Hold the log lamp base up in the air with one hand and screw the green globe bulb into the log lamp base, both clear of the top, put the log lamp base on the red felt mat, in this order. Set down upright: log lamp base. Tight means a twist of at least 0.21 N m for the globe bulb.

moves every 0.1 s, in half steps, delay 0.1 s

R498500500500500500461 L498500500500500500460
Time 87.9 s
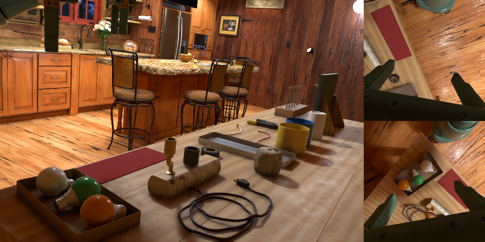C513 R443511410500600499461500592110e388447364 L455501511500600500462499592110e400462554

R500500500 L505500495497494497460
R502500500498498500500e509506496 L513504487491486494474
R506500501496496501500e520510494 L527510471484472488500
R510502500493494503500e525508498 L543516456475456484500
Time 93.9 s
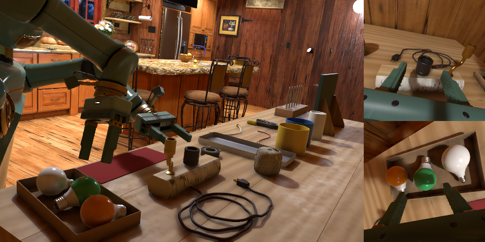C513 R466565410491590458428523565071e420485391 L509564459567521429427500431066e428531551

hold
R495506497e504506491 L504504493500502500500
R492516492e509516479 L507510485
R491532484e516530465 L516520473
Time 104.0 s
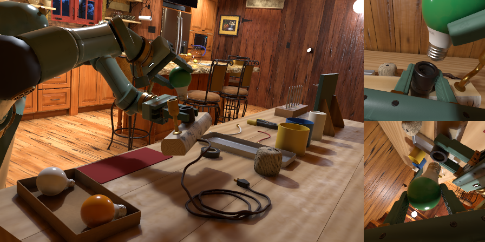C513 R508525471570540558436572528059e442516373 L517548469585501448448517416038e423517545

hold
hold
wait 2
R496496499
hold
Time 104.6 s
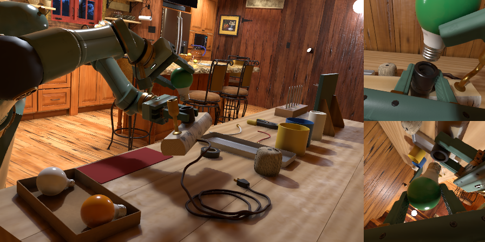C513 R508525472570540559436572528059e442516374 L517548469585502447448517416038e424517545

hold
hold
R498502502
R500506500
R500512500
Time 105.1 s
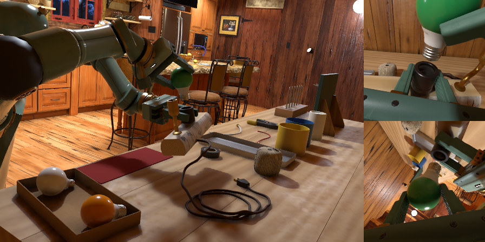C513 R508525472570540559436572528059e442516374 L517548469585502447448517416038e424517545

R500516498502500498500
R502516500
R502514500
R502512500
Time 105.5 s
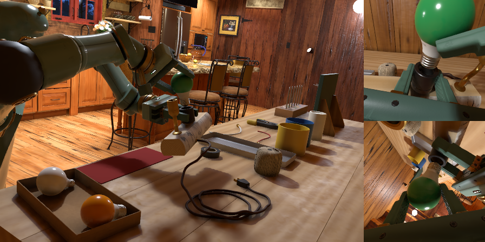C513 R509529472570539559436572528059e443518373 L517549469585502447448517416038e424517545

R500512500
R502512500e509512498
R502512500
R500508500
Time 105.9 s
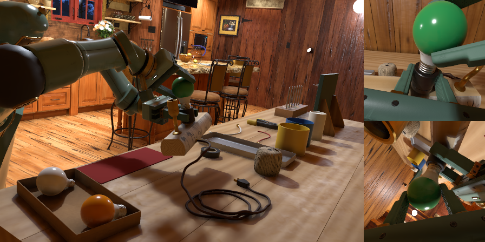C513 R510532472571539559437572528059e444520373 L517548469585501447448517416038e424517545

R498504500
hold
hold
R498500500500500500515
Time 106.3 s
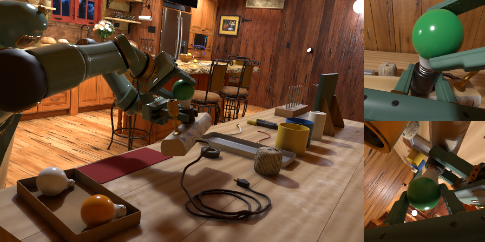C513 R510533472571539559437572529059e444521373 L517549469585502447448517416038e424517545

hold
hold
hold
R498496502498498500500
R496498501490496498500
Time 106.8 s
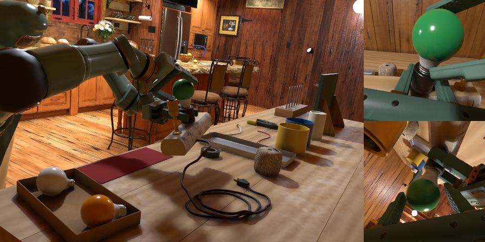C513 R510533472570539559436572528074e444521373 L517548469585501447448517416038e424517545

R496498501479492493500
R496498499461486489500
R498500500448478486500
R498500500440472484500
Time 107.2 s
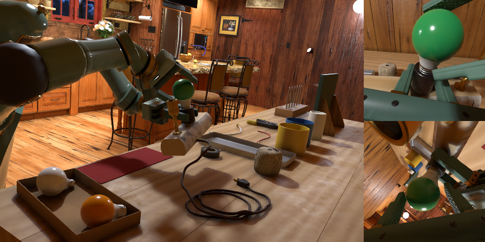C513 R510533472569545557438578513074e444517374 L517548469585501447448517416038e424517545

R498502500438468484500e506468528
R496502499438466484500
R496502499440464486500
R496500499441460489500
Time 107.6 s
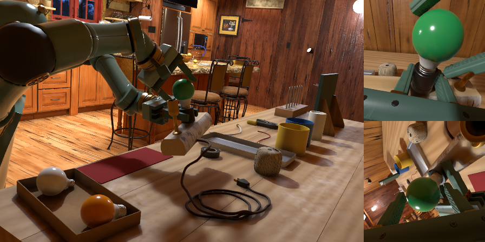C513 R510534472562563547452578459074e445509382 L517549469585502447448517416038e424517545

R496500499441458490500
R498500500443456491500
R498500500444452493500e518488537
R497500497448450496500
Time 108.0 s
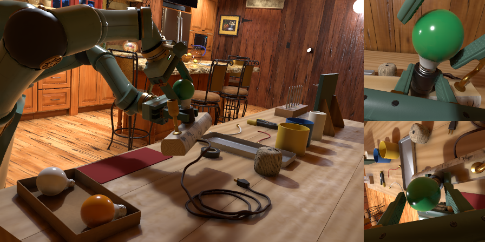C513 R510535471554575537473558423074e447505387 L517549469585502447448517416038e424517545

R497502497449450499500
R498498498451448499500
R496498499452446501500
R496500499454444504500
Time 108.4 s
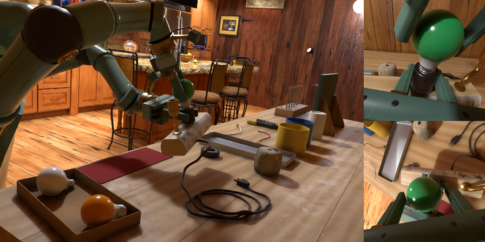C513 R510535471544586525506525403074e451503395 L517548469585501447448517416038e424517545

R498500498455444506500
R498500498459442509500e527506543
R496500499461440510500e532516540
R496502499466436506500
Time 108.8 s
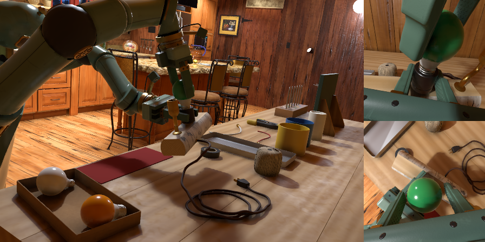C513 R510535470532594511546495411074e455502405 L517548469585501447448517416038e424517545

R498500500470432503500
R498498500476428499500
R498498498480432497500
R498498498486446497500
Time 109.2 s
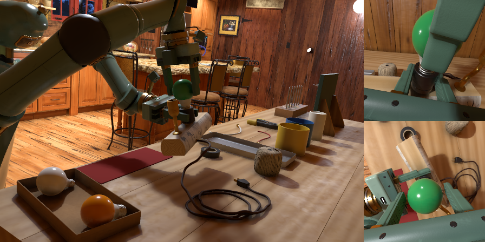C513 R510535470525597504585479452074e460505410 L517549469585502447448517416038e424517545

R498498500490464498500
R498498502496482499500
R498498502498494500500
hold
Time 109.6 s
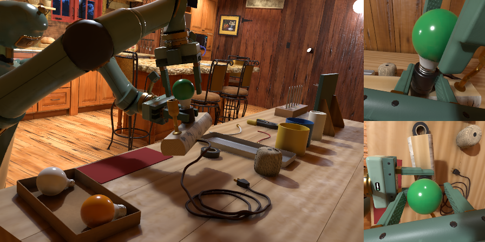C513 R510536470525597504594477474074e461507410 L517548469585502447448517416038e424517545

R496498499
hold
R498498500500500500483
hold
hold
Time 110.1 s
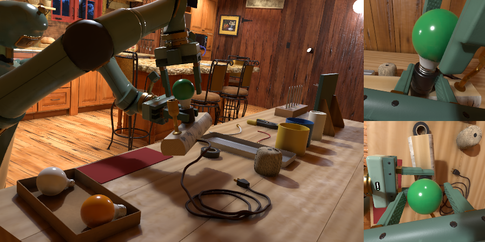C513 R510536470525597503594477474062e461507410 L517548469585502447448517416038e424517545

L498494500
R496498499502508500497
R496498499514548501500e494492499
R496498501524592503500
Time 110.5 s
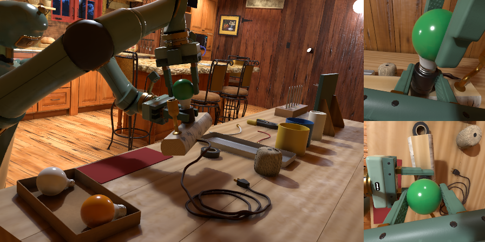C513 R510536470525597503593477472059e461506410 L517548469585502447448517416038e424517545

R498498502530616505500e487482503
R496498501532620505500e496492501
R496500499534620506500e498498498
R498500500532620505500e498498500
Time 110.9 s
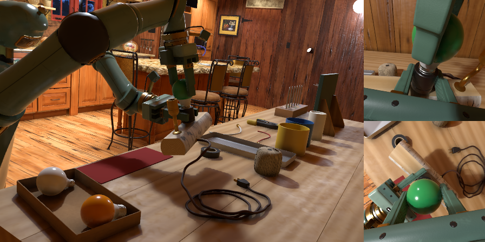C513 R510536470526597503539493408059e458503410 L517548469585501447448517416038e424517545

R498500502531620507500e498498502
R496500501532620505500e500498502
R496500499532620505500e500502498
R498498500532620505500e502504498
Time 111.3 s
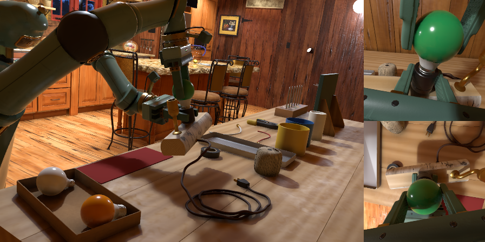C513 R510536470525597503465513407059e458503410 L517549469585501447448516416038e424518545

R498500500532620505500e502502500
R496500501531620507500e500500500
R496500501531620507500e500500500
R496500501531620507500e500500502
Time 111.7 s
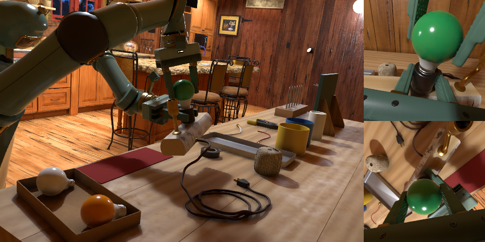C513 R510536470526597504408526472059e458503410 L517549469585502447448516416038e424517545

R496500499531620507500e500500502
R498500500531620507500e500500502
R498498502533620508500e500500500
R496498501534620506500e504502501
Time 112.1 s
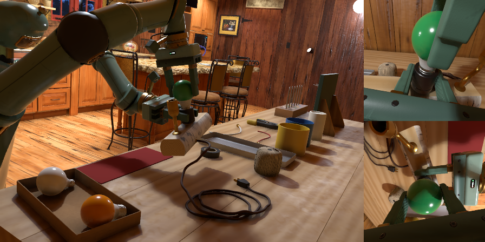C513 R510536470526597503420519557059e458503410 L517549469585502447448517416038e423517545

R496500501533620508500e500502498
R496502499533618508500e500500500
R498500502534618506500e500500500
R498498502532620505500e502502500
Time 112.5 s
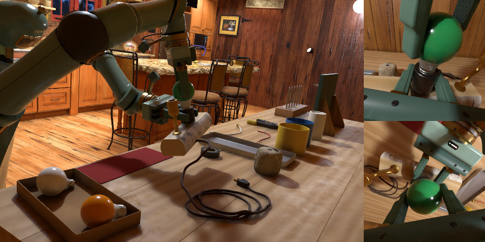C513 R510536470525597503493498600059e458503410 L517549469585502447448517416038e423517545

R496498501532620505500e494492501
R496500501532612505500
R498500502520572503500
hold
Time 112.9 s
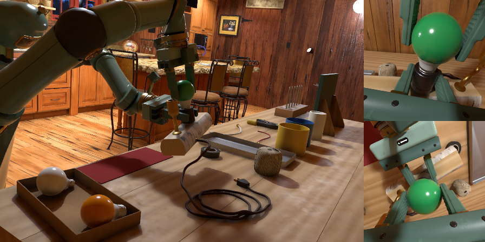C513 R510536470525597503570479568059e456501411 L517549469585501447448517416038e424518545

R498500500502504500500
hold
R496500499500498500511
hold
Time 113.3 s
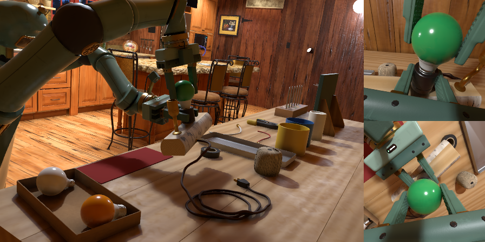C513 R510536470525597504578478558059e455500411 L517549469585501447448517416038e424518545

hold
hold
R498496500498492500500
R498496500488452497500e513518495
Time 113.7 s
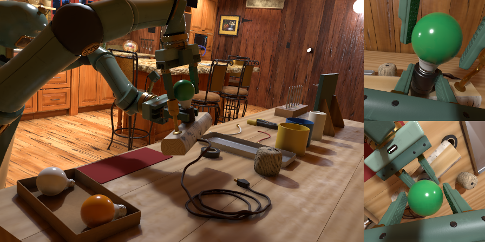C513 R510537470525597504578478559070e455500411 L517548469585501447448517416038e424517545

R498498500477408495500
R498500498470384495500e526534494
R498498500468380495500
R498496500469380493500e525534500
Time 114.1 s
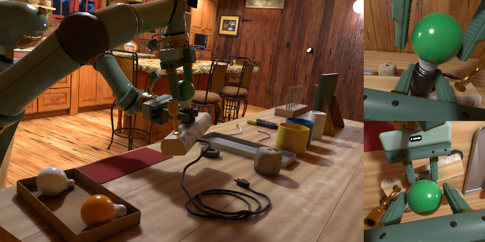C513 R510537470525597504534487593070e459504410 L517548469585502447448517416038e424517545

R496498501469380493500
R498500500468382495500e522534503
R498498500468382495500
R498498500468380495500e521534507
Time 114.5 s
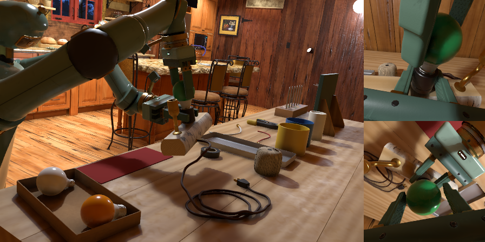C513 R510536470525597504442512580070e465513410 L517548469585502447448517416038e424517545

R498498500469380493500
R498498500469382493500e506512501
R496498499468382495500e498498500
R496498499468380495500e498496500
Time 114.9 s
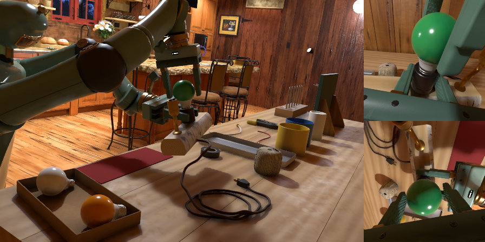C513 R510536470525597504404524515070e467516411 L517548469585502447448517416038e424517545

R498496502469380493500e498500498
R498498500469380493500e500500500
R498498500468380495500e498498500
R498498500468382495500e500502500
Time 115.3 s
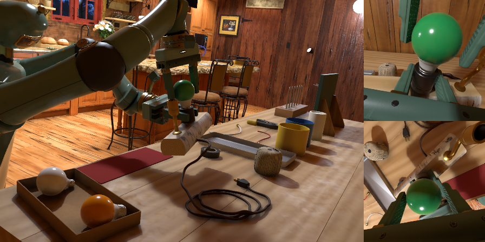C513 R510536470525597504430521432070e467516411 L517548469585502447448517416038e424517545

R496496501469382493500e500500500
R496498501469380493500e500502498
R496498499468380495500e498500498
R498498500468380495500e500500500
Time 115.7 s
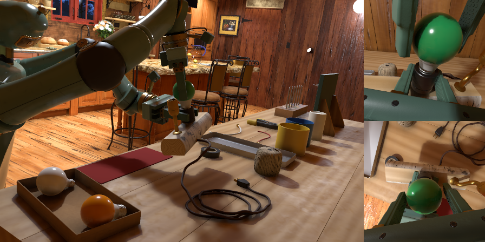C513 R510536470525597503508501400070e467516411 L517548469585501447448517416038e424517545

R498498500470380495500e500502498
R498496500470380495500e500500500
R498498500470388495487
R498498502481428496500
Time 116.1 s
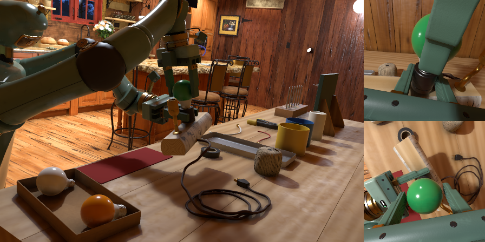C513 R510536470525597504581481444070e467516411 L517548469585502447448517416038e424517545

R496498501494472499497
R496498499
R496498499502508500500
R498500500512550501500
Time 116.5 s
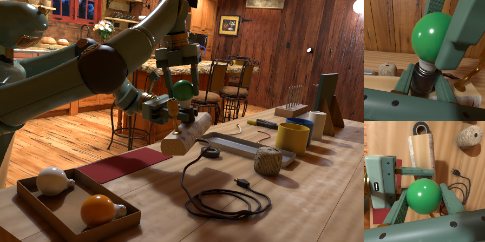C513 R510536470525597504594477474059e467517411 L517548469585501447448517416038e424517545

R498500502524594503500
R496498501530616505500e481470494
R496498501532618505500
R498500502532620505500
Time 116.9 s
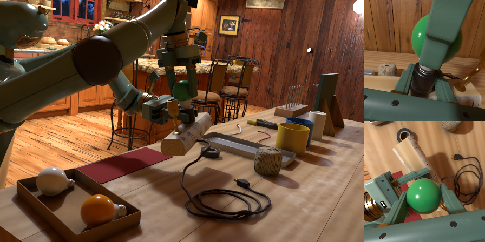C513 R510536470525597503566485426059e465513410 L517548469585501447448517416038e424518545

R498500500532620505500e480470497
R498498500532620505500
R498500502532618505500
R498500502532620505500e485480503
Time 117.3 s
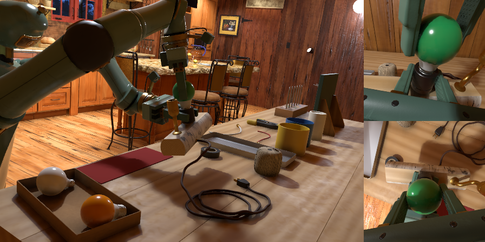C513 R510537470525597504485508401059e460506410 L517549469585501447448517416038e424517545

R496500501532620505500e498498500
R498500500532620505500e502504498
R498500500531618507500e502502500
R496500499531618507500e502500502
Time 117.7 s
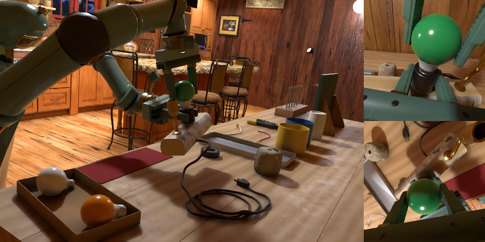C513 R510537470526597504416524451059e458504410 L517549469585501447448516416038e424517545

R496500499531620507500e502500502
R496500499531620507500e500498502
R496500499531620507500e500498502
R496500501531620507500e500500502
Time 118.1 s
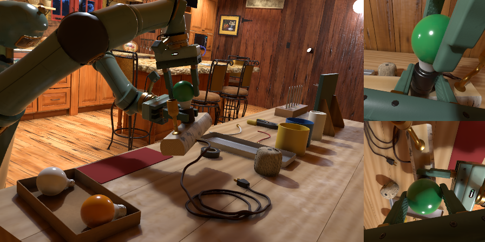C513 R510537470526597504410523538059e458503410 L517549469585502447448517416038e423517545

R496500501531620507500e500502500
R496500501533620508500e502502500
R496500501534618506500e502502498
R496500501534618506500e504504499
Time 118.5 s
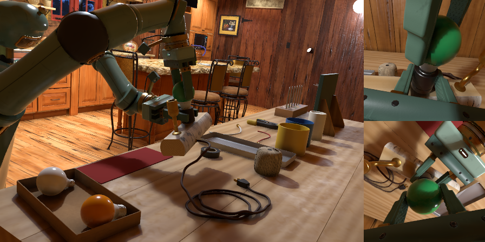C513 R510537470526597503472505596059e458503410 L517549469585502447448517416038e423517545

R498500502534620506500e502504498
R498500502534620506500e496496499
R498500502532612505500
R496498501520570503500
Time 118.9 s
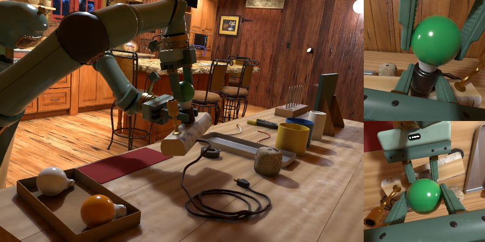C513 R510537470525597503555483582059e458503410 L517549469585501447448517416038e424517545

R496498501508526502500
R498500502502504500500
Re505508497
hold
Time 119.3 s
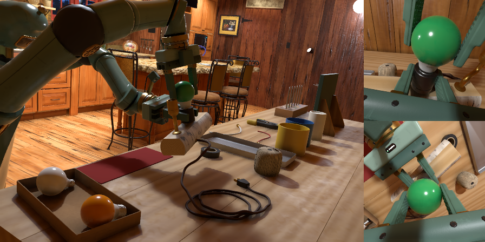C513 R510537470525597503578478558059e456500411 L517548469585501447448517416038e424518545

hold
R496500501500498500511
hold
R498498500498490500500
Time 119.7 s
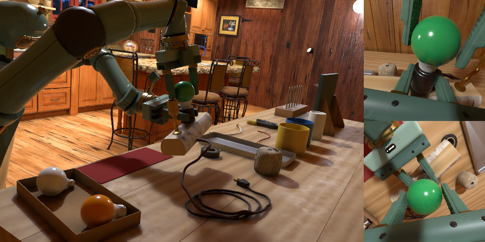C513 R510537470525597503578478558070e457501410 L517548469585501447448517416038e424517545

R498496500488450497500
R498496500477408495500e518524494
R498498500471386493500
R498498498468380495500e525534498
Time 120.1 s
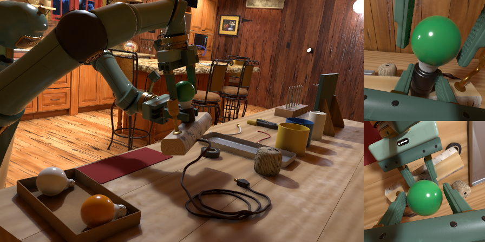C513 R510537471525597504554483583070e458504410 L517548469585501447448517416038e424517545

R496498499468380495500
R498498500468380495500e522532503
R498498500469380493500
R498498500469382493500e521534505
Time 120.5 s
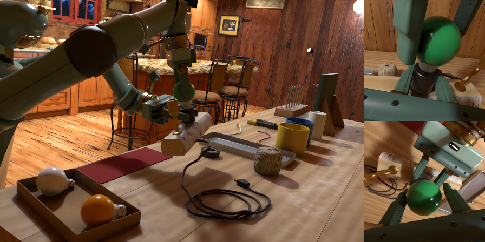C513 R510537470525597504460507591070e464512410 L517548469585502447448517416038e424517545

R496498499468382495500
R498498500468380495500
R498498500468380495500e505510503
R498498500469382493500e502504500
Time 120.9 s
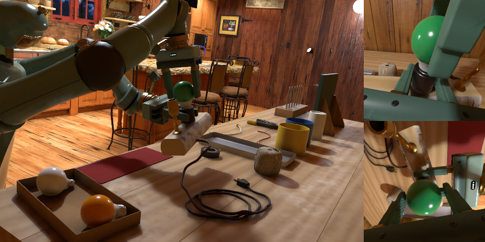C513 R510537470525597504409522536070e467516411 L517548469585502447448517416038e424517545

R496498501469382493500e500496502
R496498501469380493500e500498500
R498498500468380495500e500502500
R498498500468380495500e500502500
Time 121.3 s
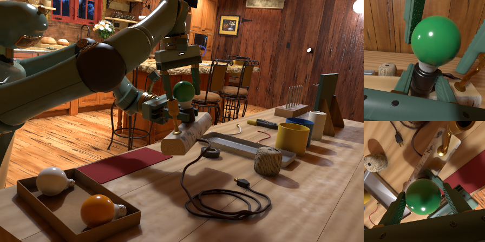C513 R510537470525597504423522440070e467517411 L517548469585501447448517416038e424517545

R498498500468380495500e500502500
R496496499469380493500e498498498
R496498499471380493500e500500498
R498498500470380495500e500500500
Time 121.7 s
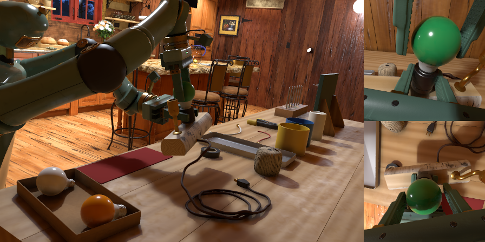C513 R510537470525597503487507401070e467517411 L517548469585501447448517416038e424517545

R500498500468380495500e500502500
R498498502469380493500e500500500
R496498501469380493500e498498498
R496498499470390495487
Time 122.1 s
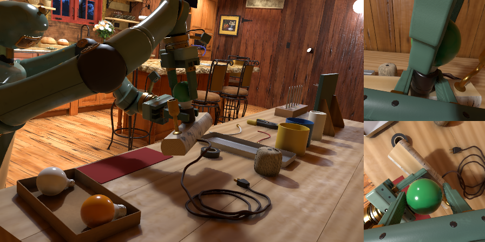C513 R510537470525597504567485427070e467517411 L517548469585501447448517416038e424517545

R498498500482430496500
R498498502494472499500
R498498500500494500497
R496498499502508500500
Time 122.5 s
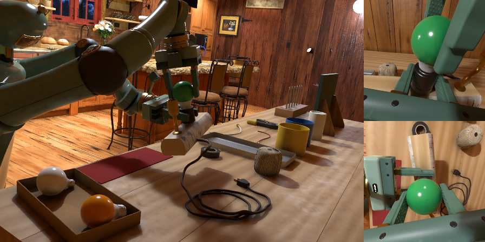C513 R510537470525597504594476474059e468518411 L517548469585501447448516416038e424517545

R496498499512550503500
R498498502524592503500
R498496502532616505500
R496498501532620505500e479468495
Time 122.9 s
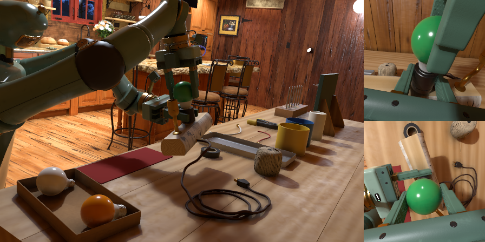C513 R510537470525597503580481443059e466514410 L517548469585502447448516416038e424517545

R496498501532620505500
R498498502532620505500
R498496500532620505500e480470499
R496496499532618505500
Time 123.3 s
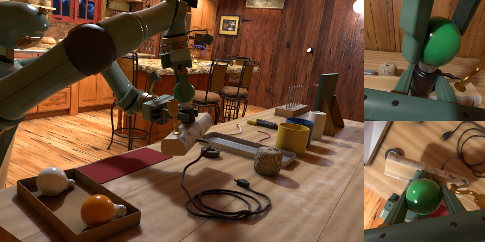C513 R510538470525597503507502400059e461507410 L517549469585502447448516416038e424517545

R498498500532618505500e489484502
R498500500532620505500e498496502
R498500500531620507500e500500502
R496498499531620507500e500498502
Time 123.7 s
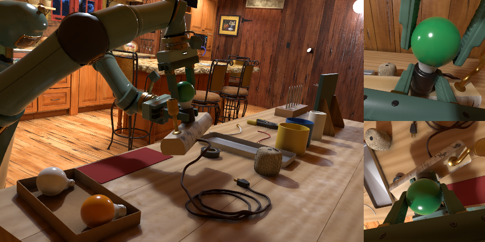C513 R510538470525597504429521433059e458504409 L517548469585502447448516416038e424517545

R496496499529620507500e498498502
R496498499529620507500e503502503
R496500499531620507500e504504501
R496500499531620507500e502502500
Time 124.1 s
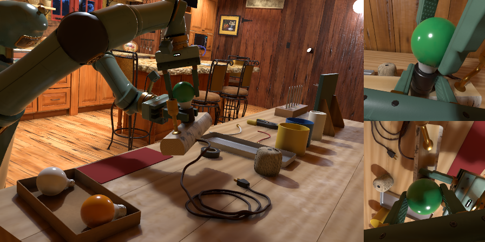C513 R510538470526597503404525516059e458504410 L516548469585502447448517416038e423517545

R496498499531620507500e498498502
R496498501532620505500e498496502
R496498501534620506500e502500500
R496498501533620508500e500502498
